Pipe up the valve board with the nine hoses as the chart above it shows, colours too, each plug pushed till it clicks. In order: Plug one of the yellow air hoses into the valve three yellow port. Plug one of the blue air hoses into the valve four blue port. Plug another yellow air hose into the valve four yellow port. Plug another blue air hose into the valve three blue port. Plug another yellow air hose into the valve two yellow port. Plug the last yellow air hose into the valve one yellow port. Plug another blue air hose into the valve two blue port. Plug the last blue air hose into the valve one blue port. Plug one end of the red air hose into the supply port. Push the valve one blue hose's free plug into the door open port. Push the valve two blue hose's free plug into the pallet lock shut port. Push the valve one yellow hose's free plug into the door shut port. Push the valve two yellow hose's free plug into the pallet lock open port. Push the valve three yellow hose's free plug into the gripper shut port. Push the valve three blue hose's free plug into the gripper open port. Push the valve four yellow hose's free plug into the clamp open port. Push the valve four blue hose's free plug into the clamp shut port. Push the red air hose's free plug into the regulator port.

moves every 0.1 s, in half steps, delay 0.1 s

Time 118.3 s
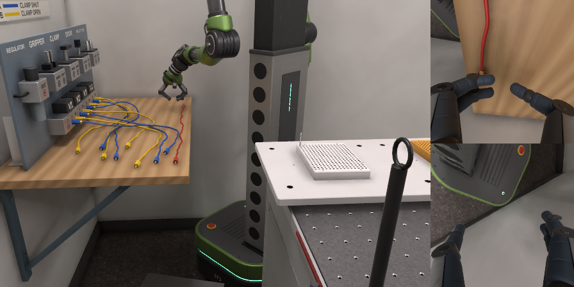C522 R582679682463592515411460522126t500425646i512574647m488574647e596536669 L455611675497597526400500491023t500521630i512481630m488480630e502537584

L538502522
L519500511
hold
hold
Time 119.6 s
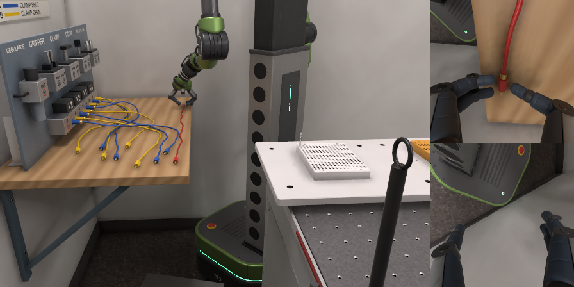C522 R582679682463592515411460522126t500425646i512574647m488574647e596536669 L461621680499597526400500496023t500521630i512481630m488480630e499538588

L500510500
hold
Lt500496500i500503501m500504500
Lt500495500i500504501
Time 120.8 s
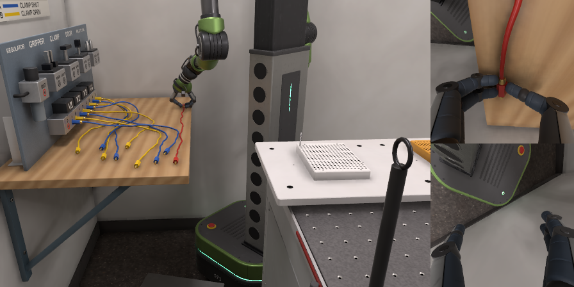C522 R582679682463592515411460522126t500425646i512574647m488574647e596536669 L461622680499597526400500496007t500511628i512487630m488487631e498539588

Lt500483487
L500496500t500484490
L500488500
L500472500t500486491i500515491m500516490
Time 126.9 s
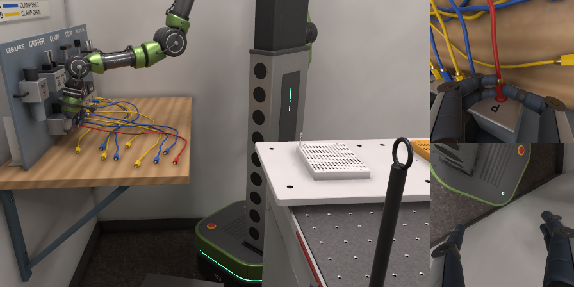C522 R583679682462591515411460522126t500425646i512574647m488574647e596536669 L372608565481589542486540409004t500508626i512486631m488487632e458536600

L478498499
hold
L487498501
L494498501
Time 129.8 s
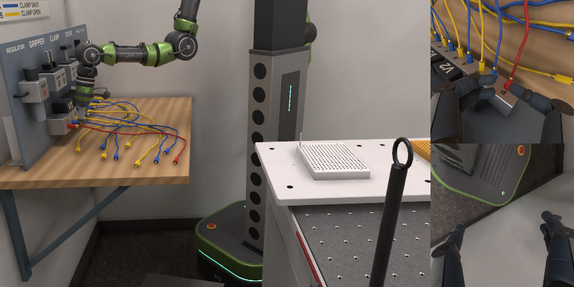C522 R582679682463592515411460522126t500425646i512574647m488574647e596536669 L382594566457577548523560424019t500519630i512482630m488483630e471541604

L550482513550406496500
L555486509550406492500
L560488509550406489500
L563490505549408486500
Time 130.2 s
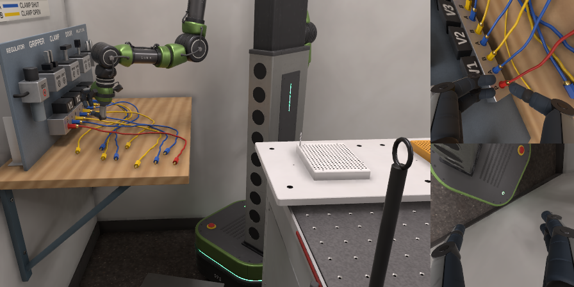C522 R582679682463592515411460522126t500425646i512574647m488574647e596536669 L390591567436566538557575467019t500519630i512482630m488483630e480543609

L566492503547406482500
L566496500546406481500
L566496498542406479500
L561496494540404479500
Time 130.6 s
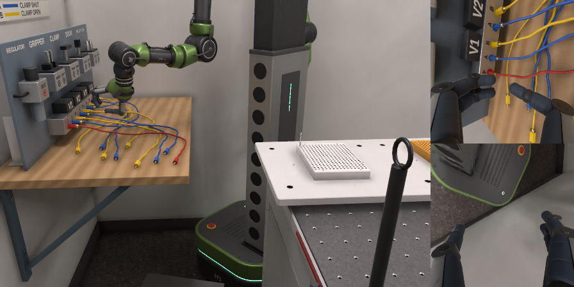C522 R582679682463592515411460522126t500425646i512574647m488574647e596536669 L401590567427566517568569523019t500519630i512482630m488483630e488544616

L557496489537402480500
L554496487534400480500
L550494484533400482500
L546490484530400485500
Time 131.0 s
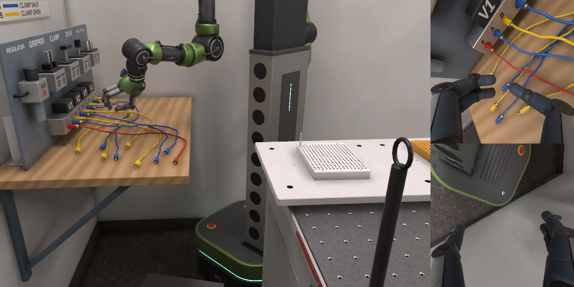C522 R582679682463592515411460522126t500425646i512574647m488574647e596536669 L410590564434574490548552571019t500519630i512482630m488483630e494544622

L542486483529398486500
L541484490531398488500
L540482499534400490500
L540482509539402491500
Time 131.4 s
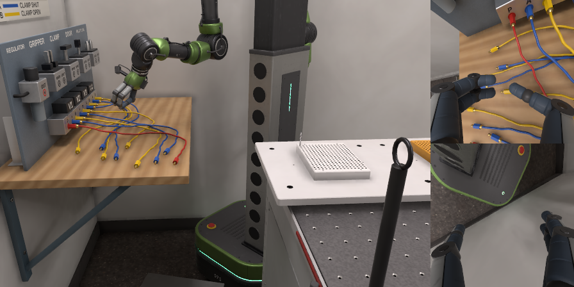C522 R582679682463592515411460522126t500425646i512574647m488574647e596536669 L417587561453583470501535594019t500519630i512482630m488483630e498543627

L539482521542402493500
L537482534546404494500
L535484544549408493500
L526496543545426495500
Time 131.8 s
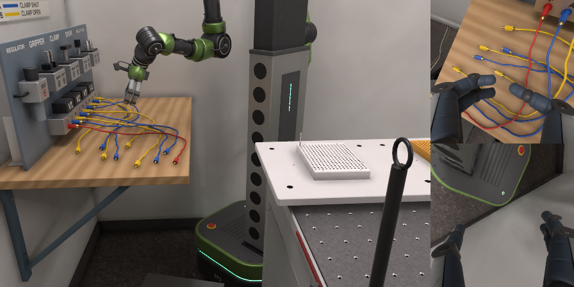C522 R582679682463592515411460522126t500425646i512574647m488574647e596536669 L424585565474592472450512586019t500519630i512482630m488483630e502542632

L518512537536444498500
L511530523522468501500
L506538512510484500500
L502530504
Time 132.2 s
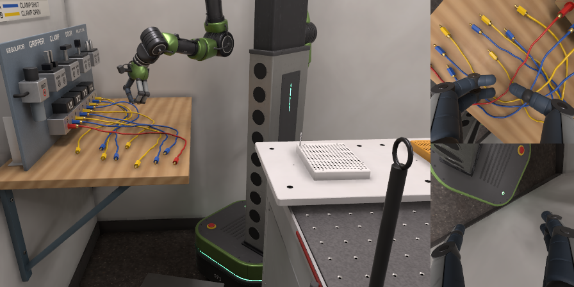C522 R582679682463592515411460522126t500425646i512574647m488574647e596536669 L427588570481597482430500571019t500519630i512482630m488483630e504542634

hold
hold
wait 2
L499500502
L497500505500502500500 B500499502
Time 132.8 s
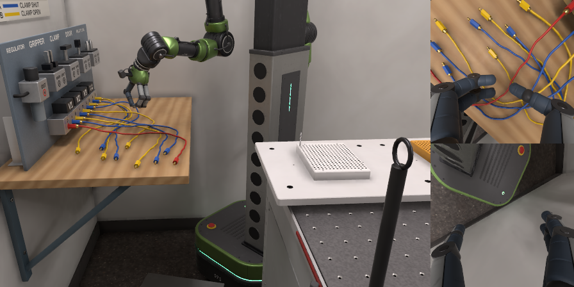C522 R582679682463592515411460522126t500425646i512574647m488574647e596536669 L427590570482597482430500571019t500519630i512482630m488483630e504542634

L491500509 B499499505
L488500513500504500500 B499499508
L483500517500506500500 B499498510
L479500522500506500500 B499497512
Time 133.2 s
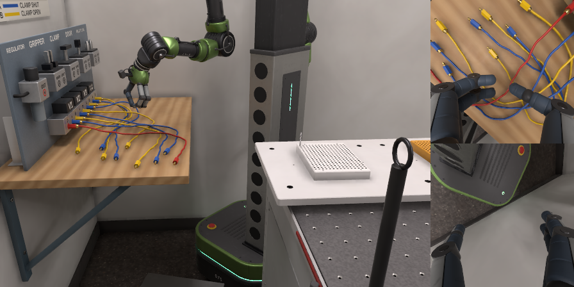C522 R582679683462592514410460520126t500425646i512574647m488574647e596536670 L427590570482597482430500571019t500519630i512482630m488483630e505542633

L476500527500508500500 B498497515
L472498532500508500500 B498497517
L468498534500510500500 B498496518
L463500538500510500500 B498496520
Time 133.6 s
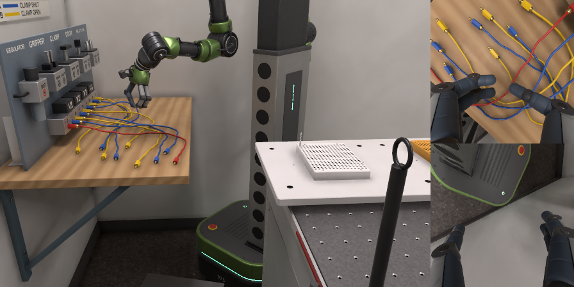C522 R582679685462592512410460516126t500425646i512574647m488574647e596536673 L428590569482597481429500571019t500519630i512482630m488483630e509542630

L461500541500510500500 B498496521
L460500543502510501500 B498496522
L459498544500512503500 B498495523
L457498546500512503500 B498495524
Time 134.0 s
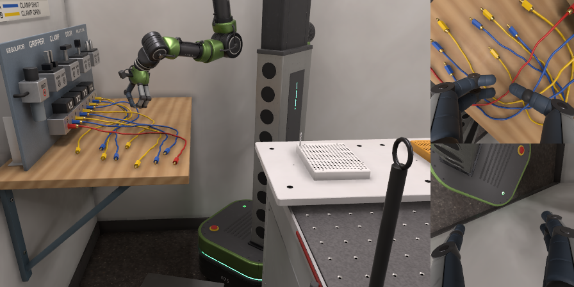C522 R581679688461592510409460510126t500425646i512574647m488574647e596536677 L428590569482597481429500570019t500519630i512482630m488483630e513542626

L457498546500512500500 B497495524
L457500546500512500500 B497495524
L459500544500512500500 B498495523
L460500543502512501500 B498496522
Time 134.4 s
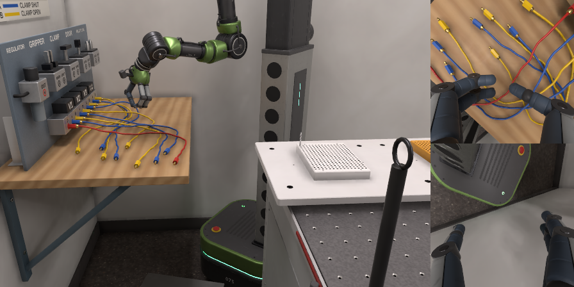C522 R580679692460592507408460503126t500425646i512574647m488574647e596536681 L428590569482597481429501570019t500519630i512482630m488483630e517542622

L458500541502512501500 B498496522
L462500539502512501500 B498496521
L464500536500510500500 B498496519
L468498534500508500500 B498497517
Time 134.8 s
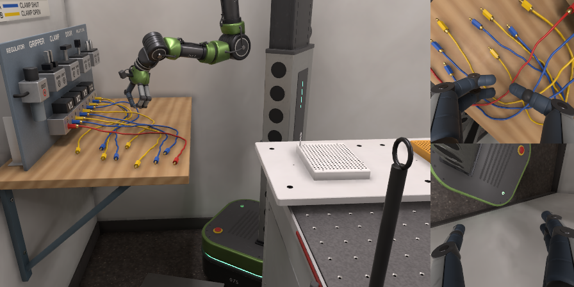C522 R578679694460592504408460497126t500425646i512574647m488574647e595536685 L428591569482597482429500571019t500519630i512482630m488483630e520543618

L472498529500508500500 B498497515
L475500524502508501500 B499497513
L479500522 B499498510
L484500518500504500500 B499498508
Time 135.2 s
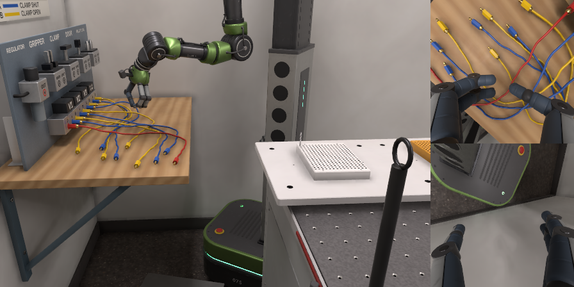C522 R578679696460592503408460494126t500425646i512574647m488574647e595536687 L428590570482597482430500571019t500519630i512482630m488483630e521543615

L488500513 B499499506
L493500507500502500500
hold
hold
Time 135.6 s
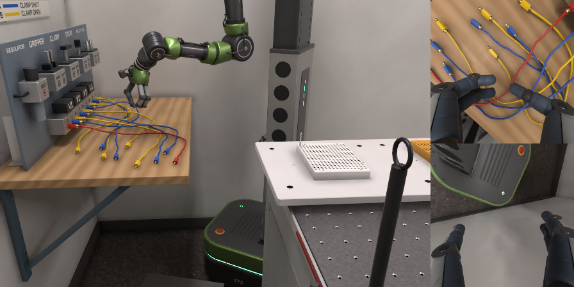C522 R577679696460592502409460493126t500425646i512574647m488574647e595536688 L427590570482597482430500571019t500519630i512482630m488483630e522543615

hold
hold
hold
L516510487500492500500
L533520472500482500500
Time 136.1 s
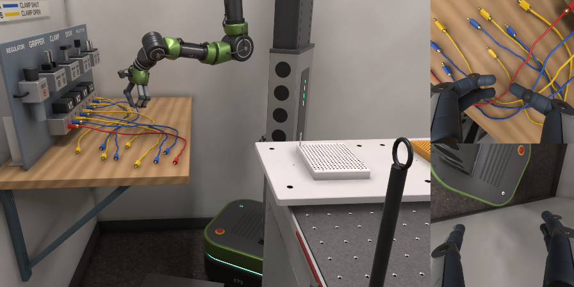C522 R577679696460592502409460493126t500425646i512574647m488574647e595536688 L427591570482597482429500571019t500519630i512482630m488483630e522543615

L554534452500470500500
L569544441500464500500
L578548433500460500500
L582552430498458499500
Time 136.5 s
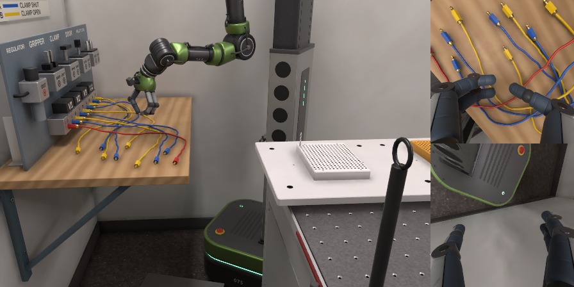C522 R577679696460592502409460493126t500425646i512574647m488574647e595536688 L438597560486597479417500556019t500519630i512482630m488483630e524542620

L581552428498456499500
L580552429498456499500
L578550433498458499500
L572546436498462499500
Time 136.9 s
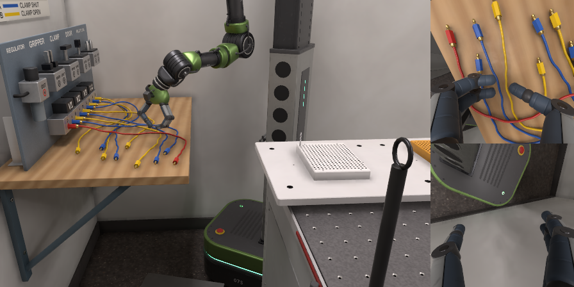C522 R577679696460592502409460493126t500425646i512574647m488574647e595536688 L451606548491597477406500534019t500519630i512482630m488483630e523542624

L556536449498468499500
L541526463497478500500
L522514479498486499500
L511506491498494499500
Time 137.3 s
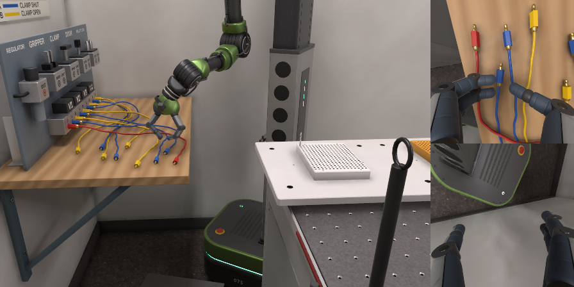C522 R577679696460592502409460493126t500425646i512574647m488574647e595536688 L459611540495597475402500519019t500519630i512482630m488483630e520542625

hold
hold
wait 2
L499522504500504500500t500501500i500499500m500498500
L498542506500508500500
